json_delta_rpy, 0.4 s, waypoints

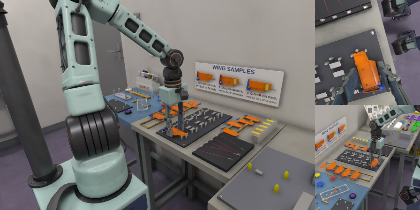R 383 75 27, 1 -1 -100, -100 5 -1, 49. Base. Camera -116 -423 423, 59 71 -38, 75 -66 -7

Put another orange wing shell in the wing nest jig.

{"arm": {"position": {"x": 12.8, "y": 30.2, "z": 27.5}, "rotation": {"roll": 0.0, "pitch": 0.4, "yaw": 0.0}}, "base": {"forward": -0.2, "left": 0.2, "turn_left": 0.0}}
